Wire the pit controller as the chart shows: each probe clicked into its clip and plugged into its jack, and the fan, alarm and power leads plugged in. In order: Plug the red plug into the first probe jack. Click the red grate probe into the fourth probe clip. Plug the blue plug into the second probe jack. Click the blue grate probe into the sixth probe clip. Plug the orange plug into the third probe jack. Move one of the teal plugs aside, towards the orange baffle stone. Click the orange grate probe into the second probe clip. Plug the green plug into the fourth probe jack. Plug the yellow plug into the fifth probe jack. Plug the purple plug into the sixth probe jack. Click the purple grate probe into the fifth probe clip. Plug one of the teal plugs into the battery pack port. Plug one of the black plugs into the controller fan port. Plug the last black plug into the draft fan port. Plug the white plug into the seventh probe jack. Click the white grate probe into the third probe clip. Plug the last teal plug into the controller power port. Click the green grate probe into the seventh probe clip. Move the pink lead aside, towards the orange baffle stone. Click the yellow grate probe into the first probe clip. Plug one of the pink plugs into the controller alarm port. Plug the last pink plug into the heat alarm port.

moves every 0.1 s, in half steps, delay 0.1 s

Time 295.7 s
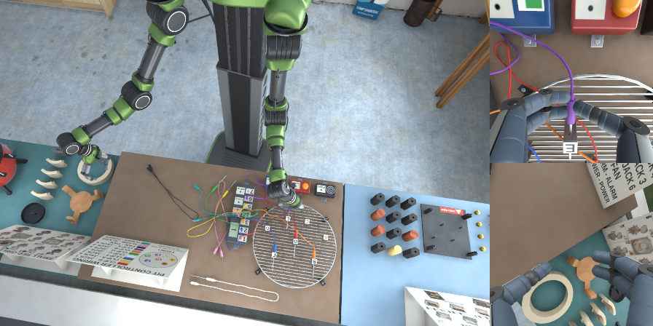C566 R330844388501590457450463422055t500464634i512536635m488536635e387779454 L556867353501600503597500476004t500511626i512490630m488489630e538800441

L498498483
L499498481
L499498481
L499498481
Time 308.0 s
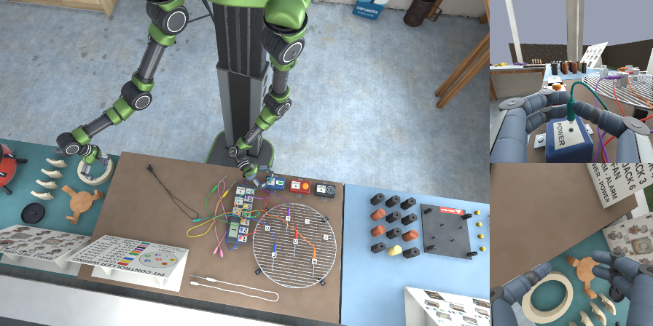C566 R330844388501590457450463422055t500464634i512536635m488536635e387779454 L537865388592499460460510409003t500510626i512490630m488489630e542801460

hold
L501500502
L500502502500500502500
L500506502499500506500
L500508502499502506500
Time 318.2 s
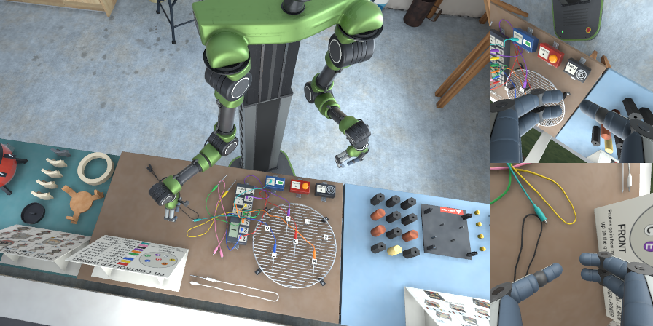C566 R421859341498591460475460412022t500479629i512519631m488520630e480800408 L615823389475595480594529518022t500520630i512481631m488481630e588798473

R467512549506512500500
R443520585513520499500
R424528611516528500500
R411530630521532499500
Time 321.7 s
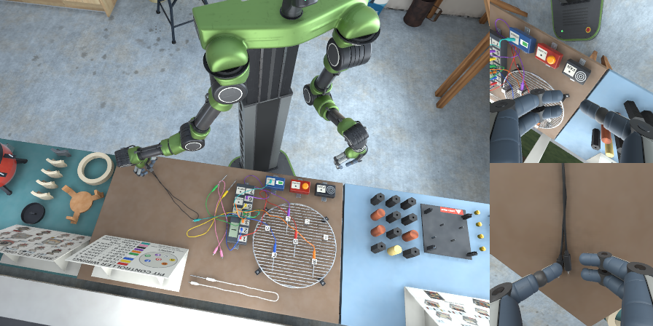C566 R376878408495600495431493428023t500479629i512519631m488520630e447795411 L615827389475595480594529518022t500520630i512481631m488481630e588802473

R470504527
R465504532
R464506534502502500500
R467512533
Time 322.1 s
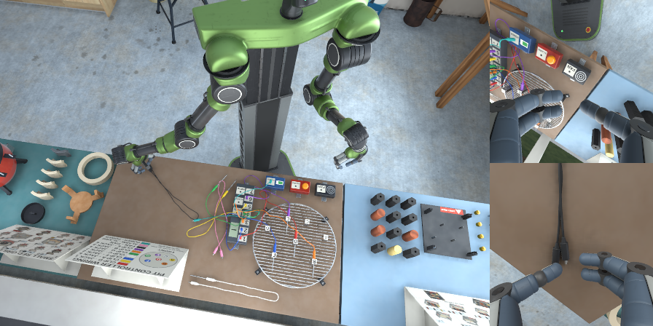C566 R370880412495600495430493429023t500479629i512519631m488520630e441792412 L615827389475595480594529518022t500520630i512481631m488481630e588802473

R470518527
R481526518500502500500
R491528510
R504522499
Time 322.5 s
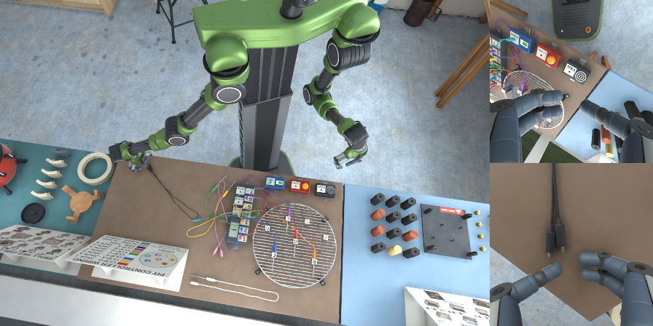C566 R366883416495600495430493429023t500479629i512519631m488520630e433786413 L615827390475595480594529518022t500520630i512481631m488481630e588802473

R513512491
R521504483
R524502477t500500501
R527500476
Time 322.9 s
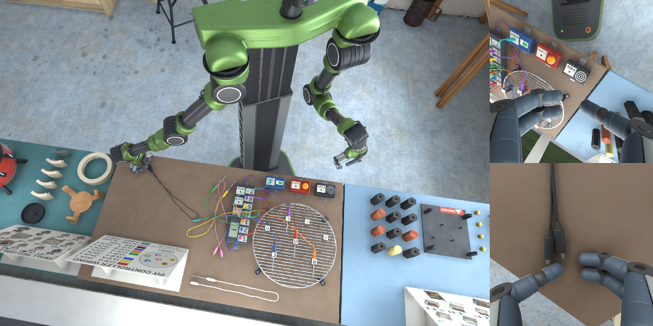C566 R367885415495600495429493429022t500480629i512519631m488520630e431785412 L615827390475595480594529518022t500520630i512481631m488481630e588802473

R527500474
R527500474
R527502474 L502500500
R529502476
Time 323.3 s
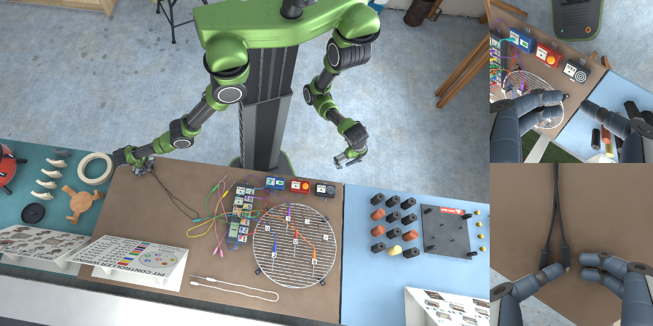C566 R371885411495600496429494429021t500481629i512519631m488520630e437789411 L615827389475595480594529518022t500520630i512481631m488481630e588802473

R529500476t500498501
R524500479t500498502
R518498486
R507498496t500498502
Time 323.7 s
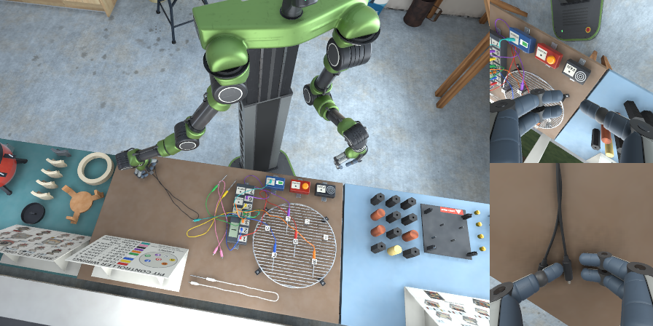C566 R374885408495600496429494429021t500480629i512519631m488520630e442792410 L615827389475595480594529518022t500520630i512481631m488481630e588802473

R501498502
R499498506t500498501
hold
hold
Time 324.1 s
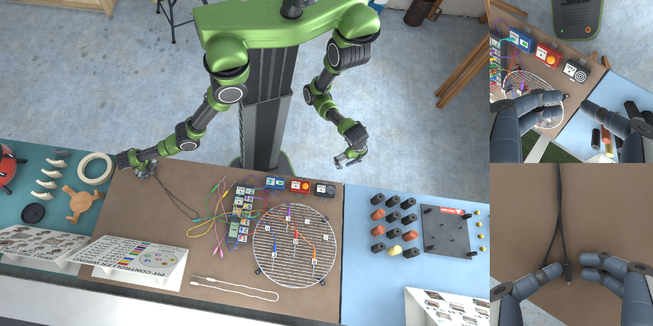C566 R375885407495600495429493429022t500480630i512519631m488520630e442792410 L615827389475595480594529518022t500520630i512481631m488481630e588802473

R501498502
Rt500499500
hold
hold
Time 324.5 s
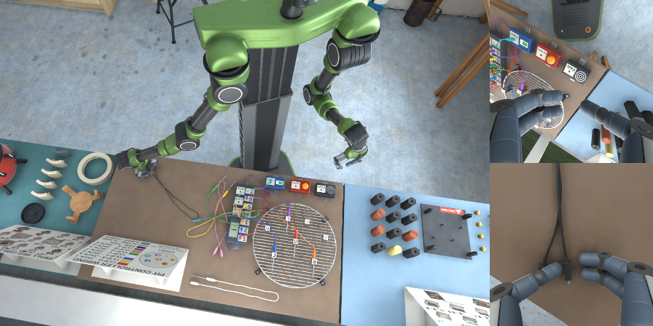C566 R375885407495600495429493429023t500479630i512519631m488520630e442792410 L615827389475595480594529518022t500520630i512481631m488481630e588802473

R504496501
R503498503
R501500502t500501499
R501506502
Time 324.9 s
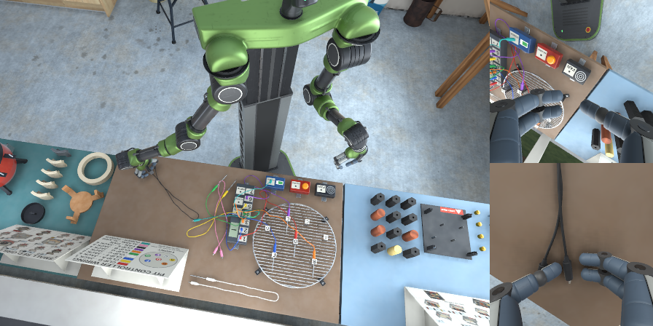C566 R375885408495600495429493429023t500479630i512519631m488520630e443792410 L615827389475595480594529518022t500520630i512481631m488481630e588802473

R504512501
R504512501
Rt500500501
Rt500499502
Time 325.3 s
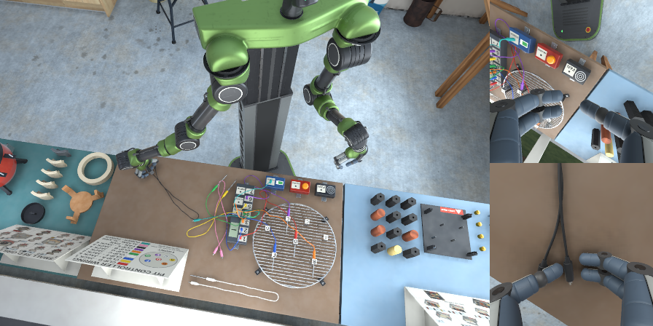C566 R375885408495600496429494430021t500481628i512519631m488520630e442792410 L615827389475595480594529518022t500520630i512481631m488481630e588802473

hold
R502508499t500498503
Rt500497503
Rt500501503i500496500m500496500
R502512499t500503502i500495500
R504514499i500495500m500495500
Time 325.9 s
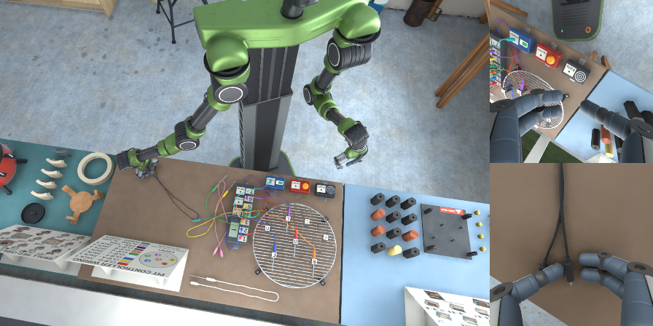C566 R375885408496600496429494430020t500482628i512518631m488519630e442792410 L615827390475595480594529518022t500520630i512481631m488481630e588802473

R502516499t500503501i500495500m500495500
Rt500503502i500495500m500495500
Ri500495500m500495500
Rt500497503i500495500m500498500
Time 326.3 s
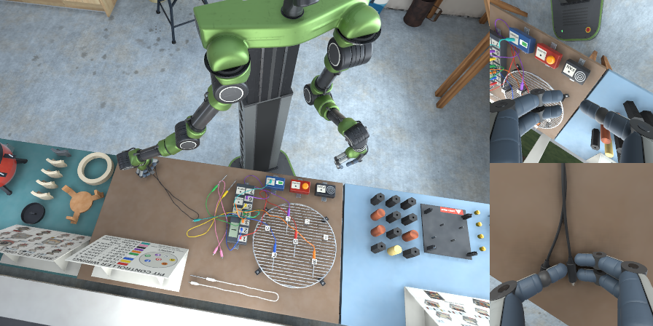C566 R376886408496600496429494430009t500487627i512512630m488513630e442792410 L616827390475595480594529518022t500520630i512481631m488481630e588802473

Rt500499501i500499499m500499499
Rt500504498i500496497m500495497
Rt500509495i500493495m500492495
Rt500510495i500492495m500491495
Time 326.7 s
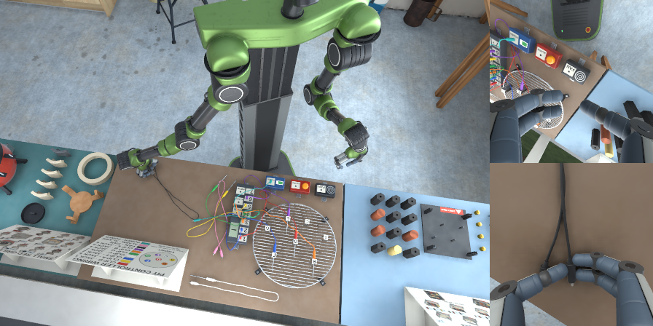C566 R375886408495600496429494430007t500487626i512510630m488512630e442792410 L615827390475595480594529518022t500520630i512481631m488481630e588802473

Rt500508496i500492496m500492496
hold
hold
hold
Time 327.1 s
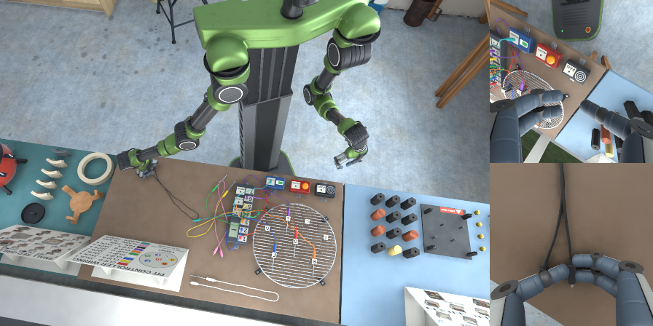C566 R375886408495600495429493429004t500489625i512509628m488511629e442792410 L615827389475595480594529518022t500520630i512481631m488481630e588802473

hold
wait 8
R504482501
R507458498498500501500
R525436484490494508500
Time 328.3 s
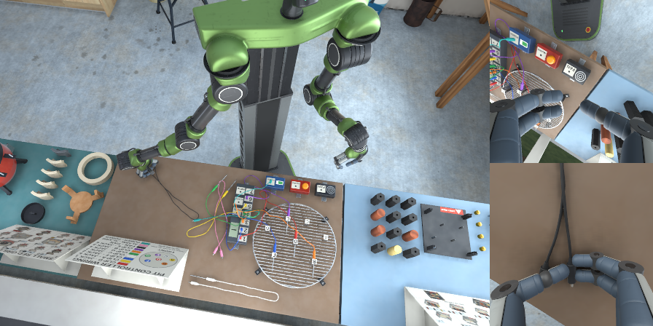C566 R375886408496600495429494429004t500489625i512509629m488511629e442792410 L615827389475595480594529518022t500520630i512481631m488481630e588802473

R550424467480488513500
R585428452471482517500
R614438443463480515500
R636452438460480510500
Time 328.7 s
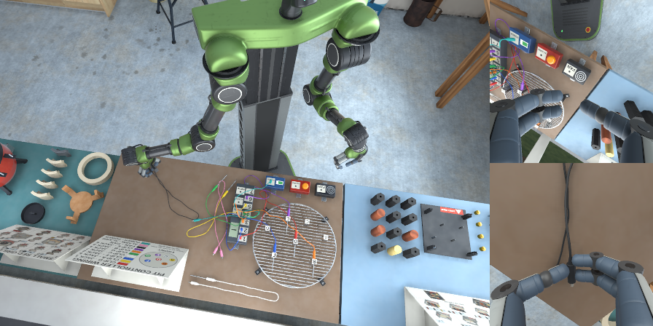C566 R381876403490599487434484427004t500489625i512509629m488511629e458800412 L615827389475595480594529518022t500520630i512481631m488481630e588802473

R647466435458480504500
R649478433458482495500
R651488434459482490500
R651496434459482483500
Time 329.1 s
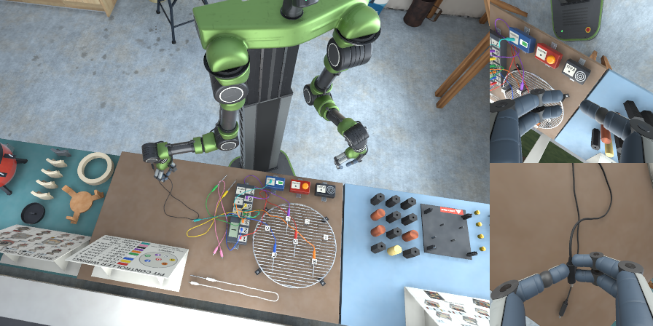C566 R406869392490592462443464426004t500489625i512509629m488511629e483805416 L615827389475595480594529518022t500520630i512481631m488481630e588802473

R651502434460484479500
R651504436461484475500
R651506436464484472500
R650506437466484471500
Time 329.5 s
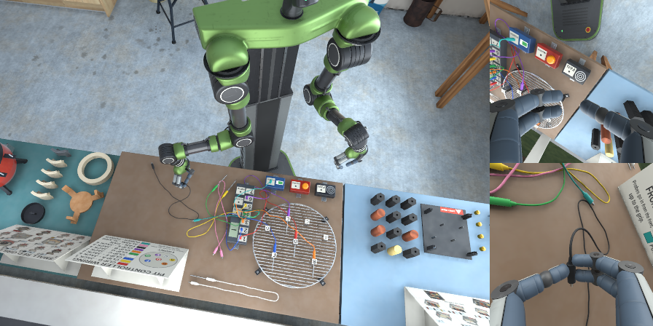C566 R431869381504582444445455430004t500489625i512509629m488511629e500805420 L615827389475595480594529518022t500520630i512481631m488481630e588802473

R645504442467482469500
R626502452472484472500
R598500465479486478500
R563498479485490486500
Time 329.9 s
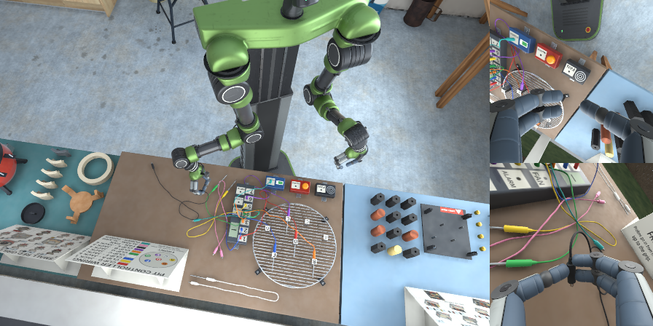C566 R453870372522570432443453432004t500489625i512509629m488511629e510803424 L615827389475595480594529518022t500520630i512481631m488481630e588802473

R534498490
hold
R504500499
hold
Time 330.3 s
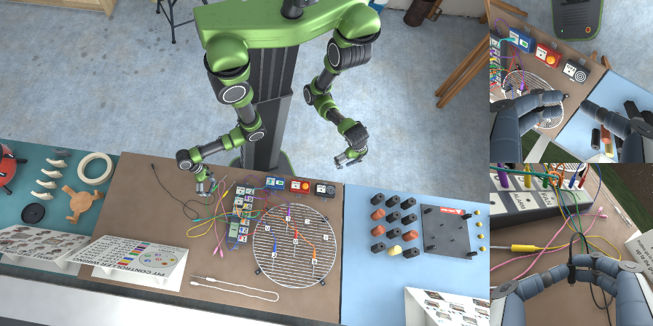C566 R459869370527566430444452433004t500489625i512509629m488511629e512802426 L615827389475595480594529518022t500520630i512481631m488481630e588802473

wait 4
R498500501
hold
hold
hold
